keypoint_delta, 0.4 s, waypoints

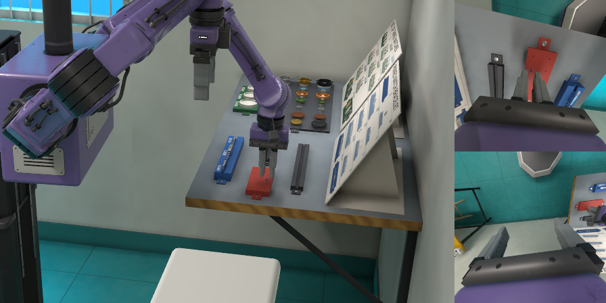R -28 477 1396, 0 100 0, 8 0 100, 94. L 130 820 1743, 0 100 0, -99 0 15, 14. Base. Camera 868, 1 40 91, 100 -3 0

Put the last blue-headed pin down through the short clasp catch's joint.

R500500500 L500506500500501500500501500 B500500500
